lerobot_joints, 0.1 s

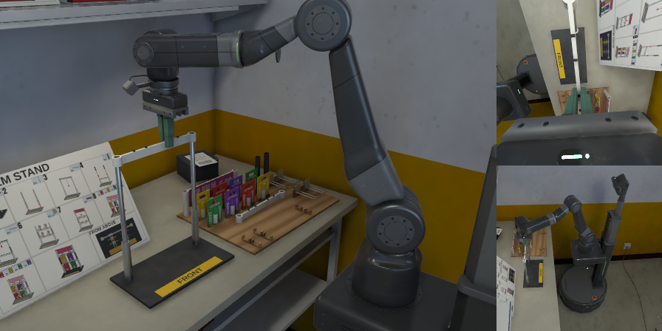R joints -25 30 63 0 87 119, 570 168 330, 0 0 -100, 100 -7 0, 5. Torso joints 467. Base. Camera -225 885 708, 56 -73 -38, -79 -61 1
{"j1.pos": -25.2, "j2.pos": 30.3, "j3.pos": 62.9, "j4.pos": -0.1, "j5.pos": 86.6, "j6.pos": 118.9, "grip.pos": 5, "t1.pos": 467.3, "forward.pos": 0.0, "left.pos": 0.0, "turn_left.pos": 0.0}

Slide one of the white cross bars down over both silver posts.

{"j1.pos": -25.2, "j2.pos": 31.2, "j3.pos": 66.1, "j4.pos": -0.1, "j5.pos": 82.4, "j6.pos": 118.9, "grip.pos": 0, "t1.pos": 467.2, "forward.pos": 0.0, "left.pos": 0.1, "turn_left.pos": 0.0}
